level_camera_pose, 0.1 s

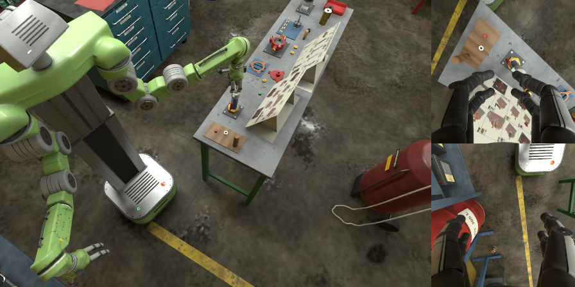R -459 1046 16, 0 100 0, 65 0 76, 126, tips 18 -74 147, 18 74 147, -18 74 147, -18 -74 147. L 125 962 843, 1 100 1, -13 0 99, 31, tips 18 23 146, 18 -23 147, -18 -23 147, -18 23 147. Base. Camera 1261, 3 88 47, 100 -3 0
R385761254500600500565500576126t500500500i500500500m500500500r500500500 L531741461501600501487500599031t500500500i500500500m500500500r500500500 B500500500

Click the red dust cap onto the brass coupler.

L526750452500600500500500600030
